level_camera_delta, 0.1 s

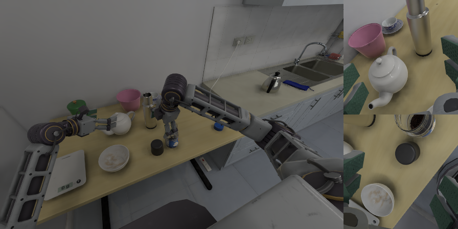R -44 442 438, -23 94 25, 54 34 -77, 101. L -311 436 480, 36 44 82, 91 3 -41, 109. Camera 1529, 0 66 75, 100 0 0

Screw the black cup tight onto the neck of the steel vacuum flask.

R485541500493491489497 L539539536505507496497
